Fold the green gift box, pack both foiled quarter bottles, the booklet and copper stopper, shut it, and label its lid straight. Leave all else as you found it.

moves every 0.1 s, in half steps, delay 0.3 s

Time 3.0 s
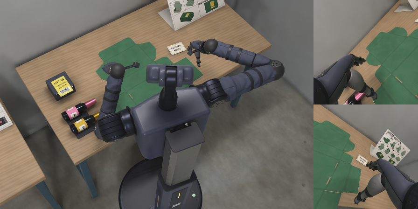C560 R567884550500600500462500592096t515488623i521606624m504606625r487607622l472604602e648830490 L463885516500600500538500407096t515512623i521394624m504394625r487393622l472396602e452897445

hold
Le474492501
Le434478504
Le410466506
Le408456506
L500498500e412448506
Le418442508
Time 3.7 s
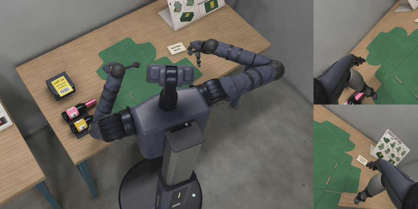C560 R567884551500600500462500592096t515488623i521606624m504606625r487607622l472604602e648830490 L463886516499600500538500407096t515512623i521394624m504394625r487393622l472396602e440893445

Le422438510
Le428432510
Le434428510
Le442424509
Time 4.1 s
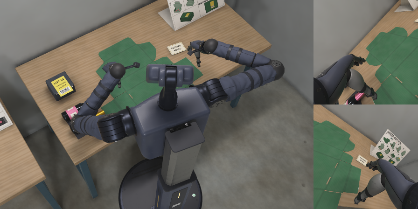C560 R567884551500600500462500593096t515488623i521606624m504606625r487607622l472604602e648830490 L463885516499600500538500407096t515512623i521394624m504394625r487393622l472396602e422880447

Le448422511
Le454420511
Le470442507
hold
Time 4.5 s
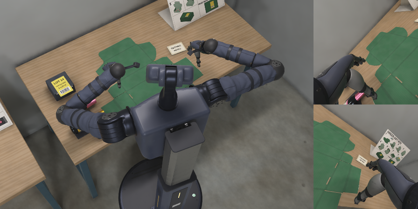C560 R567884551500600500462500593096t515488623i521606624m504606625r487607622l472604602e648830490 L463885516500600500538500407096t515512623i521394624m504394625r487393622l472396602e409863450

hold
L500500500
hold
L498496498
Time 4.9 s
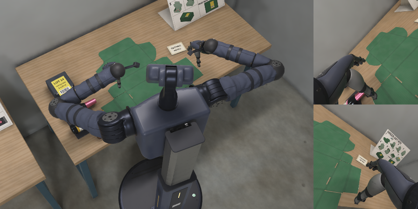C560 R567884551500600500462500592096t515488623i521606624m504606625r487607622l472604602e648830490 L463885516500600500538500407096t515512623i521394624m504394625r487393622l472396602e405856451

L498476492
L496452486
L492428480
L487408476e480438508
L485402474e468404503
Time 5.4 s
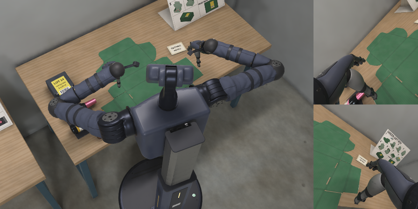C560 R567884551500600500462500592096t515488623i521606624m504606625r487607622l472604602e648830490 L462880514500600500538500407096t515512623i521394624m504394625r487393622l472396602e404854451

L483402476e472388497
L481402476e472388483
Re500500500 L479402476e477386471
L477404477e483400464
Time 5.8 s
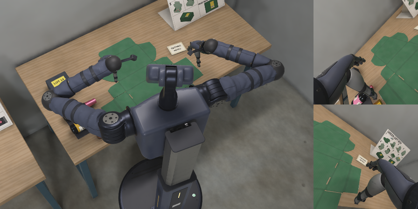C560 R567884551500600500462500592096t515488623i521606624m504606625r487607622l472604602e648830490 L459859509500600500538500407096t515512623i521394624m504394625r487393622l472396602e399835452

L476406479e489414460
L478424483e493440466
L484446486
L490472494
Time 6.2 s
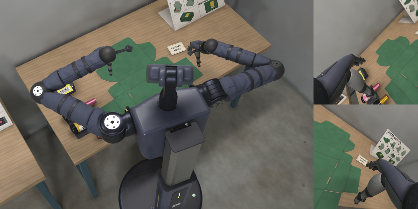C560 R567884551500600500462500593096t515488623i521606624m504606625r487607622l472604602e648830490 L454838504500600500538500407096t515512623i521394624m504394625r487393622l472396602e395813444

L496492500
hold
hold
hold
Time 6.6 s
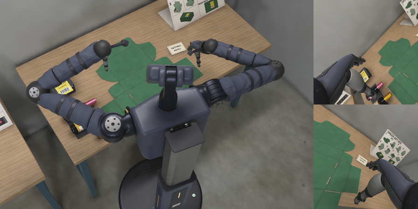C560 R567884551500600500462500592096t515488623i521606624m504606625r487607622l472604602e648830490 L452831502500600500538500407096t515512623i521394624m504394625r487393622l472396602e395809442

B500500504
B500500511
B500500519
B500500527
L498500498 B500500534
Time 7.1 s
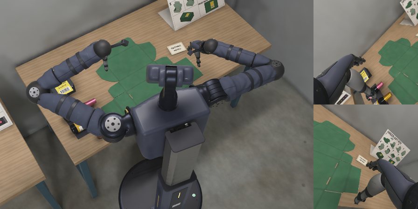C560 R566884551500600500461500592096t515488623i521606624m504606625r487607622l472604602e647830491 L451831502500600500539500408096t515512623i521394624m504394625r487393622l472396602e394809440

R498498500 B500500541
L498500498 B500500547
R498500500 B500500554
B500500559
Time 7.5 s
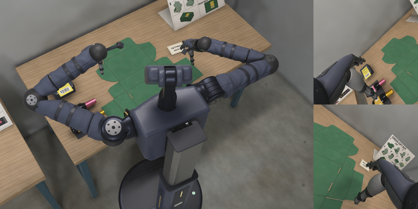C560 R554884554500600500453500588096t515488623i521606624m504606625r487607622l472604602e638830503 L444831495500600500547500412096t515512623i521394624m504394625r487393622l472396602e392809426

B500500564
B500500569
B500500573
R498498499 L499500497 B500500576
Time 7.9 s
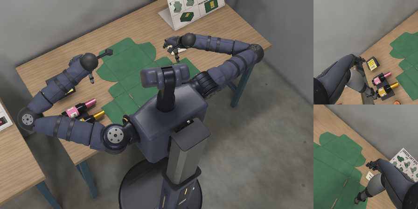C560 R529884556500600500439500579096t515488623i521606624m504606625r487607622l472604602e621831521 L431831479500600500561500421096t515512623i521394624m504394625r487393622l472396602e393809401

B500500578
R499500497 B500500580
B500500581
B500500582
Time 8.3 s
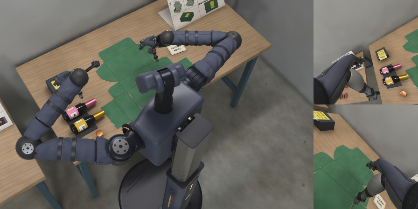C560 R497883553500600500422500563096t515488623i521606624m504606625r487607622l472604602e594832540 L419831455500600500578500437096t515512623i521394624m504394625r487393622l472396602e400809370

B500500581
B500500580
B500500578
B500500576
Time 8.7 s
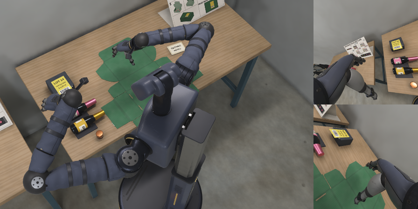C560 R464884540500600500409500542096t515488623i521606624m504606625r487607622l472604602e560832552 L413831426500600500591500458096t515512623i521394624m504394625r487393622l472396602e415809339

B500500572
B500500568
R501500502 B500500564
L501498502 B500500558
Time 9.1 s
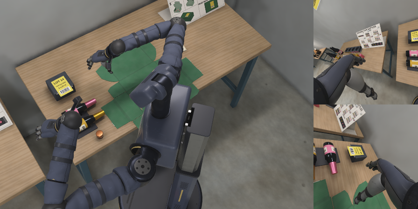C560 R436884521500600500402500519096t515488623i521606624m504606625r487607622l472604602e528832556 L414831399500600500598500481096t515512623i521394624m504394625r487393622l472396602e436809315

B500500552
B500500546
B500500540
R501500502 B500500533
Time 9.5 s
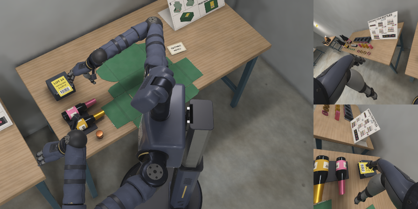C560 R418884502500600500400500500096t515488623i521606624m504606625r487607622l472604602e502831554 L419831377500600500600500500096t515512623i521394624m504394625r487393622l472396602e456809300

L501500502 B500500525
B500500517
R501500504 L499500502 B500500510
B498500503
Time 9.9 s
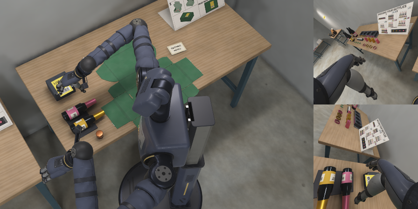C560 R409884489500600500401500488096t515488623i521606624m504606625r487607622l472604602e488831550 L425831365500600500599500512096t515512623i521394624m504394625r487393622l472396602e469809293

B491500500
R502498499 B481500499
B470500500
B459500500
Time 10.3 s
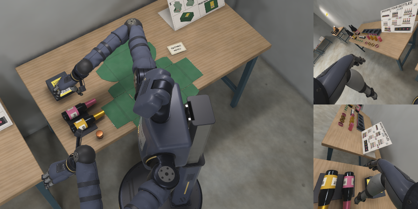C560 R407884486500600500401500486096t515488623i521606624m504606625r487607622l472604602e487830550 L426831363500600500599500514096t515512623i521394624m504394625r487393622l472396602e472809293

B450500500
B444500500
B439500501
B436500501
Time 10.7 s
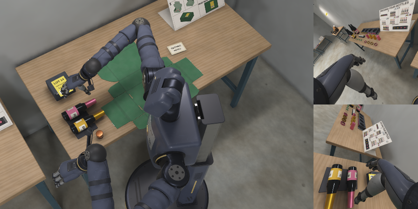C560 R422884488500600500401500486096t515488623i521606624m504606625r487607622l472604602e504830552 L441831365500600500599500514096t515512623i521394624m504394625r487393622l472396602e489809295

B436500501
B438500500
B441500500
B447500500
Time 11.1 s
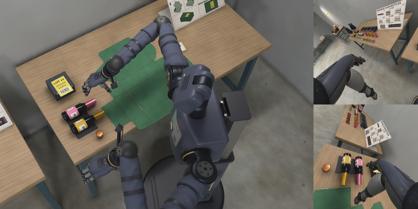C560 R453884492500600500401500485096t515488623i521606624m504606625r487607622l472604602e532830556 L472831369500600500599500514096t515512623i521394624m504394625r487393622l472396602e517809299

B455500501
B464500501
B475500500
B486500500
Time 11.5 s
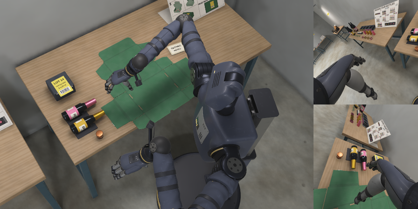C560 R475883496500600500401500485096t515488623i521606624m504606625r487607622l472604602e555830560 L494830372500600500599500514096t515512623i521394624m504394625r487393622l472396602e541809302

B496500498
B500500493
B501500484
B500500474
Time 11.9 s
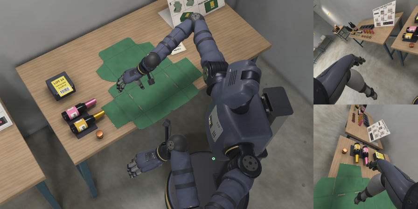C560 R484883497500600500401500486096t515488623i521606624m504606625r487607622l472604602e562829561 L503830374500600500599500514096t515512623i521394624m504394625r487393622l472396602e548809303

R505498503 B500500464
L504498505 B500500457
B500500450
B500500443
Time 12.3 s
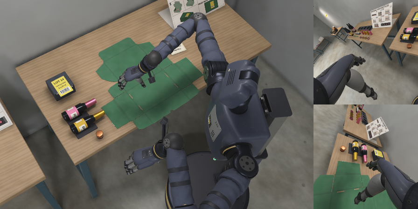C560 R488884504500600500400500491096t515488623i521606624m504606625r487607622l472604602e572829563 L499831379500600500600500509096t515512623i521394624m504394625r487393622l472396602e539809308

R501500502 L498500501 B500500437
B500500432
B500500428
B500500424
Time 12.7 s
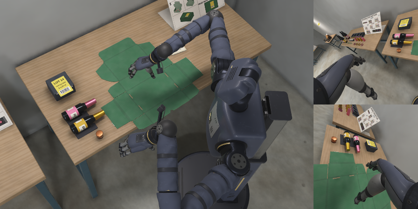C560 R502884522500600500400500508096t515488623i521606624m504606625r487607622l472604602e596828567 L493831397500600500600500492096t515512623i521394624m504394625r487393622l472396602e519809321

B500500422
B500500420
B500500420
B500500421
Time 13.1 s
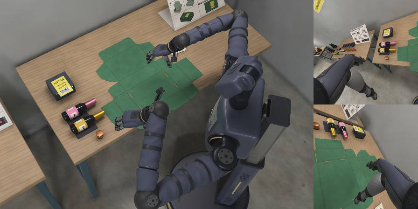C560 R526884543500600500405500530096t515488623i521606624m504606625r487607622l472604602e629828565 L489831424500600500595500470096t515512623i521394624m504394625r487393622l472396602e497809344

B500500423
B500500426
B500500430
B500500435
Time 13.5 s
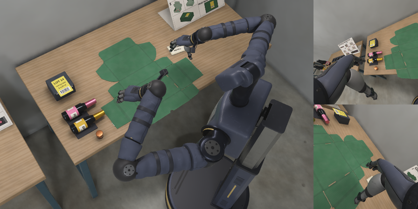C560 R557884559500600500415500552096t515488623i521606624m504606625r487607622l472604602e662828555 L492831452500600500585500448096t515512623i521394624m504394625r487393622l472396602e480809373

B500500440
B500500447
B500500454
R498500499 L499500497 B500500462
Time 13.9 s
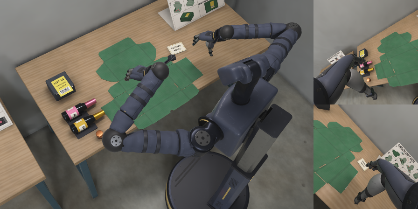C560 R589884566500600500429500571096t515488623i521606624m504606625r487607622l472604602e687828541 L501831478500600500571500429096t515512623i521394624m504394625r487393622l472396602e472809399

B500500471
B500500480
R498498500 B500500488
R496498499 L499500498
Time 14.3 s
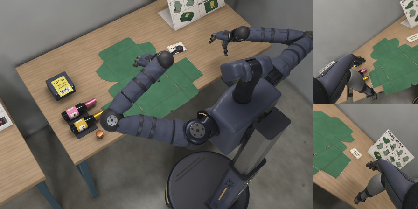C560 R605884567500600500438500578096t515488623i521606624m504606625r487607622l472604602e700829530 L508831489500600500562500422096t515512623i521394624m504394625r487393622l472396602e469809416

hold
hold
hold
hold
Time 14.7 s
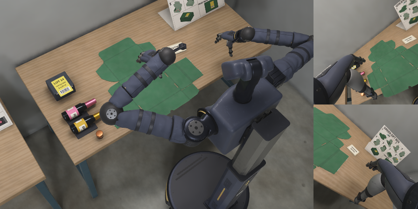C560 R609884567500600500440500580096t515488623i521606624m504606625r487607622l472604602e702830528 L509831492500600500560500420096t515512623i521394624m504394625r487393622l472396602e469809419

E501500
E514501
E540502
E568503
E583503
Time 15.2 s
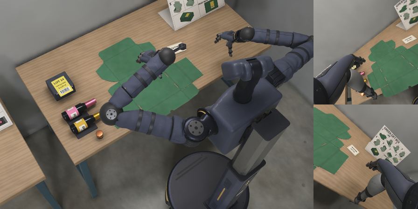C560 R608883567500600500440500580096t515488623i521606624m504606625r487607622l472604602e702830529 L509831492500600500560500420096t515512623i521394624m504394625r487393622l472396602e469809418

E577503
E551502
hold
hold
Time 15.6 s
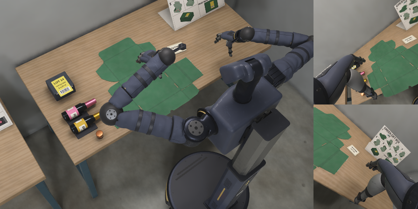C560 R608883567500600500440500580096t515488623i521606624m504606625r487607622l472604602e702830529 L509831492500600500560500420096t515512623i521394624m504394625r487393622l472396602e469809418

hold
hold
hold
hold
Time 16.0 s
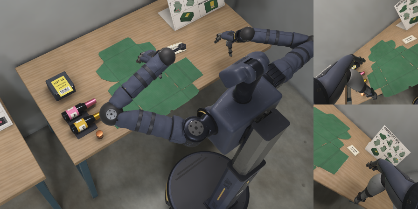C560 R608883567500600500440500580096t515488623i521606624m504606625r487607622l472604602e702830529 L509831492500600500560500420096t515512623i521394624m504394625r487393622l472396602e469809418

R479508514500502500500t500504501i500496501m500496500r500496500l500497502
R456518529500506500500m500495500r500495500
R433528539500508500500i500494501m500495500r500495500l500497502
R417534547500508500500t500506500i500494500m500495500r500495500l500496502
R410534550502508501500m500495500r500495500
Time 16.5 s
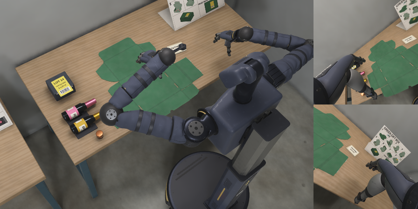C560 R604885570500600500442500581096t515491624i521602625m504603625r488603622l472602604e696846531 L509830491500600500560500420096t515512623i521394624m504394625r487393622l472396602e469809418

R410534550503508500500t500506501i500499500m500499500l500497501
R413534549503508500500t500513501i500494501m500496500
R414534551502508501500t499500500i500499500m500499500
R413536552502510501500t500497500i500501500l501498501
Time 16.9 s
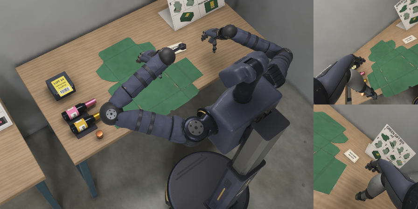C560 R585893581500600500447500585085t515497624i521596625m504598625r488597622l472598606e673866538 L509831492500600500560500420096t515512623i521394624m504394625r487393622l472396602e469809418

R413536552503510500500
R413534552503510500500
R417532550503510502500l500501500
R431528541503508502500l500501500
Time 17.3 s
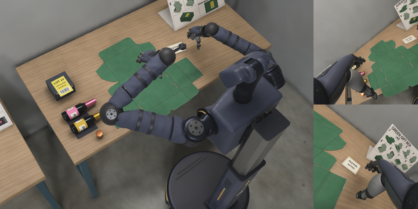C560 R566900593500600500453500588084t515498625i521596626m504597625r488597622l472596606e650872541 L509831492500600500560500420096t515512623i521394624m504394625r487393622l472396602e469809418

R452522531l500502499
R475512516502502501500
R494504505502502501500l500501500
hold
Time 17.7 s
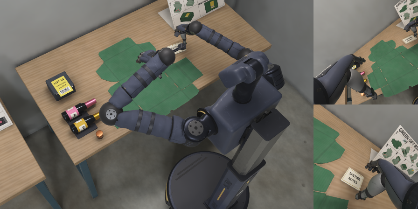C560 R550906602500600500457500590084t515497625i521597626m504597625r488597622l473597606e631871542 L509831492500600500560500420096t515512623i521394624m504394625r487393622l472396602e469809418

hold
hold
hold
R502500501
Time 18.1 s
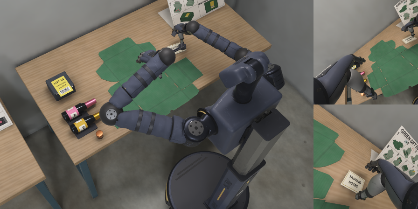C560 R549907602500600501458499591084t515497625i521597626m504597625r488597622l473597606e630871542 L509831491500600500560500420096t515512623i521394624m504394625r487393622l472396602e469809418

Re505494504
R502500501
hold
hold
hold
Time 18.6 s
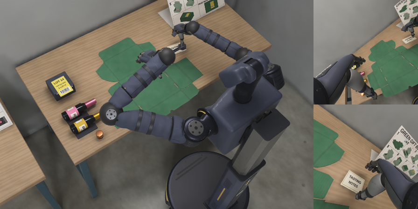C560 R549907603500600501458499591084t515497625i521597626m504597625r488597622l473597606e631870542 L509831492500600500560500420096t515512623i521394624m504394625r487393622l472396602e469809418

R502520501
R500542503
R500556503
R499560504
R499562502
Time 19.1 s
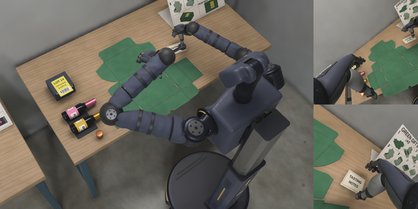C560 R549912603500600501458499591084t515497625i521597626m504597625r488597622l473597606e631872541 L509831491500600500560500420096t515512623i521394624m504394625r487393622l472396602e469809418

R500556503
R500540503
R500526500
R501512498
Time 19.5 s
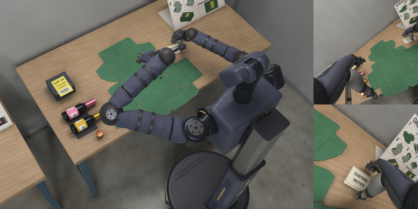C560 R549925604500600501458499591084t515497625i521597626m504597625r488597622l473597606e629875539 L509831492500600500560500420096t515512623i521394624m504394625r487393622l472396602e469809418

hold
R500500500
hold
Rt500502500i500497500m500496500r500496500l500499501
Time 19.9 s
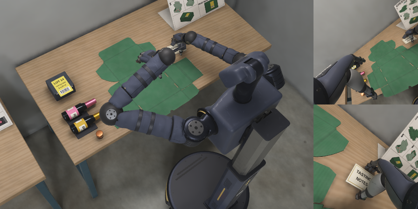C560 R549928604500600501458499591084t515497625i521597626m504597625r488597622l473597606e628876538 L509831491500600500560500420096t515512623i521394624m504394625r487393622l472396602e469809418

Rt500510500i500489500m500488500r500488500l500492503
Rm500488500r500488500l500491503
Rt500508499i500490499m500488500r500488500l500488502
Rt500500499i500490499m500496500r500488500l499491500
Rt500501500i500501500m500501500r500498500l499499499
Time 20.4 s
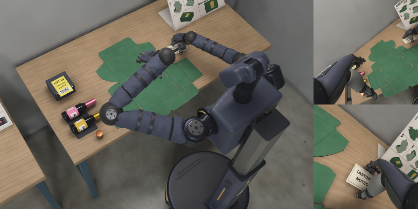C560 R549928604500600501458499591068t515505625i521588626m504587625r488587622l473588609e628876538 L509831492500600500560500420096t515512623i521394624m504394625r487393622l472396602e469809418

R500502500t500507501i500502501m500501500r500502500
Rr500505500
Rt500509500i500497500m500496500r500499500l500498500
R500504500t500506500i500495500r500499500
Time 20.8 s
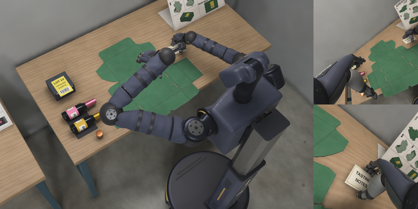C560 R549928604500600501458499591067t515504625i521586626m504586625r488581622l472584609e628876538 L509831491500600500560500420096t515512623i521394624m504394625r487393622l472396602e469809418

hold
Rt500506500
Rt500507500m500496499
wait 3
R501506498
hold
hold
R504504518
R506504535
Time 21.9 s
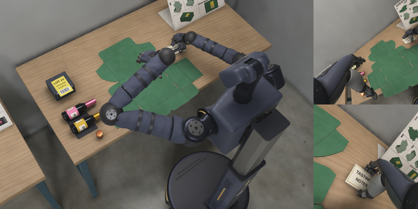C560 R549928604499600502458498591065t515505625i521586626m504585625r488581622l472582609e628876538 L509831491500600500560500420096t515512623i521394624m504394625r487393622l472396602e469809418

R508504546
R508502546
R506502545
R505502539i500498499m500498500r500499500
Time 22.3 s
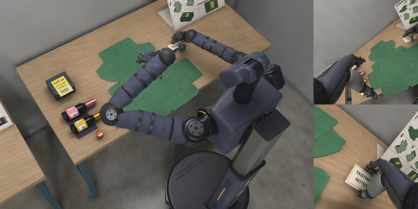C560 R550928610500600501458499591065t516504625i521585626m504584625r488581622l472582609e625873539 L509831491500600500560500420096t515512623i521394624m504394625r487393622l472396602e469809418

R505502524
hold
hold
hold
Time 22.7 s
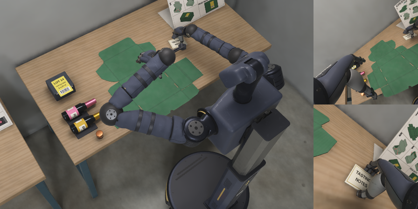C560 R551928618500600501458499591065t516504625i521585625m504584625r488581622l472582609e621869541 L509831491500600500560500420096t515512623i521394624m504394625r487393622l472396602e469809418

Rt499504500i500499500m500499500
Rt500499500i500500501m500499500r500500501
Rt500498500i500502500m500502500r500502500l500502500
Rt500497500i500503500m500503500r500503500l500503500
Rt500497500i500504499m500505500r500505500l500505500
Rt500493500i500510500m500510500r500510500l500511498
Rt500496500r500516499l500512497
Rr500511500
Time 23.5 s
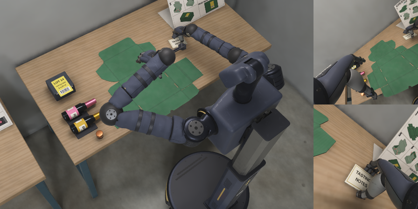C560 R552929618500600501458499591070t516502624i521588625m504587625r488583622l472584609e621869541 L509831491500600500560500420096t515512623i521394624m504394625r487393622l472396602e469809418

Ri500501500r500505500
Rt499500500
hold
hold
